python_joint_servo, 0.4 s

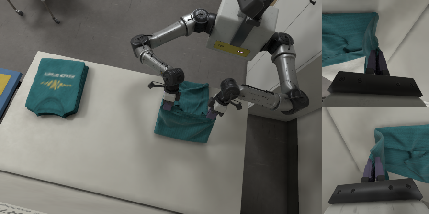R joints 85 47 -63 104 69 -92 -46, 595 -242 196, 52 6 -85, -84 -12 -53, 5. L joints 98 16 -80 96 70 -88 -6, 568 -26 203, 51 -13 -85, 86 12 50, 5. Torso joints 144. Base. Camera 936 -193 1138, -33 -8 -94, -33 94 3
right.servo_j([1.487, 0.812, -1.101, 1.817, 1.196, -1.601, -0.804])
right.gripper.move(0.005)
left.servo_j([1.717, 0.277, -1.394, 1.674, 1.229, -1.542, -0.102])
left.gripper.move(0.005)
torso.move(0.144)
base.move(0.000, 0.000, 0.000)

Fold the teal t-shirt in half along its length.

right.servo_j([1.488, 0.808, -1.102, 1.811, 1.193, -1.599, -0.807])
right.gripper.move(0.000)
left.servo_j([1.718, 0.277, -1.394, 1.668, 1.227, -1.540, -0.108])
left.gripper.move(0.001)
base.move(-0.102, -0.012, 0.000)
